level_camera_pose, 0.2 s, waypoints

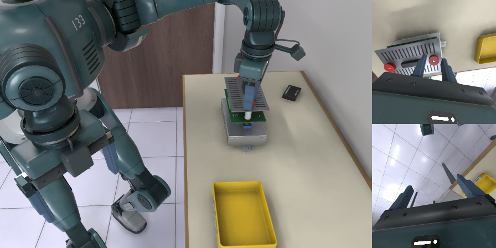R -178 379 279, 0 100 0, 67 0 74, 110. L 146 430 573, 0 100 0, -39 0 -92, 36. Base. Camera 1325, -2 66 75, 100 3 0
R455595320500600500567500574110 L537608393500600500461500408036 B500500500

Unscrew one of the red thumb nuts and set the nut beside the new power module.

L537609393500600499461500408036
